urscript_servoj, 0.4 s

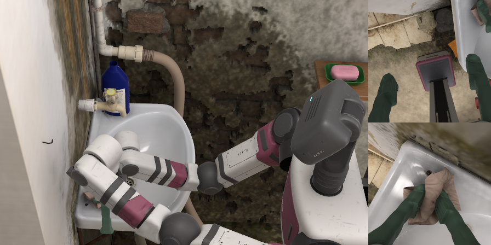R joints 39 7 84 12 -97 -1, 587 -216 864, 40 10 -91, 24 -97 0, 9. L joints 88 -5 32 -164 113 -150, 528 -57 1019, 0 0 -100, 0 -100 0, 100. Torso joints 722. Camera 352 801 2209, 0 -70 -71, -100 -3 3
servoj([0.6781, 0.1210, 1.4733, 0.2020, -1.6923, -0.0250]) # right
rq_move(231) # right
servoj([1.5310, -0.0909, 0.5645, -2.8575, 1.9673, -2.6242]) # left
rq_move(0) # left
set_torso([0.722])

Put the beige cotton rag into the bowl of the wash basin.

servoj([0.6612, 0.1524, 1.6310, 0.1979, -1.8172, 0.0759]) # right
rq_move(241) # right
servoj([1.5270, -0.0907, 0.5743, -2.8582, 1.9729, -2.6233]) # left
